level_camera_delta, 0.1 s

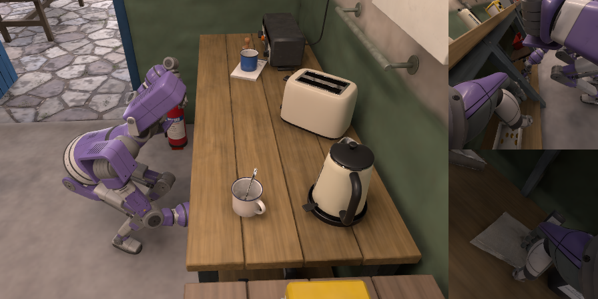R 24 1470 1060, 7 100 2, 97 -7 25, 50, tips 15 14 124, 21 80 126, 4 80 125, -13 78 122. L -267 1006 1530, -1 100 0, -44 0 90, 36, tips 15 -21 124, 21 -72 125, 4 -72 125, -12 -72 122. Camera 1691, -1 66 75, 100 2 0

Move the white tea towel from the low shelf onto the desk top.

R500500500500500500496t500504500i500499500m500498500r500499500 L500500500500500500501t500500500i500500500m500500500r500501500
